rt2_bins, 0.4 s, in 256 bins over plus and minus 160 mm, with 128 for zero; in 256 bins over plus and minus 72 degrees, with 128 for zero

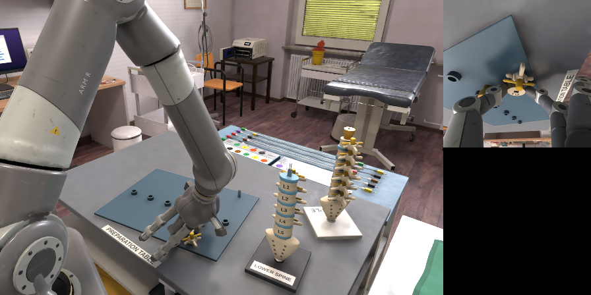R 436 208 814, -5 42 -91, -100 -6 3, 32, tips 0 -30 175, 30 116 165, 0 25 177, -30 120 160. Base. Camera 111 -409 1405, 52 74 -43, 82 -57 1

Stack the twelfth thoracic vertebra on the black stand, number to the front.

0 128 128 129 128 128 128 227 128 130 128 128 123 132 128 127 127 128 120 133 128 128 128
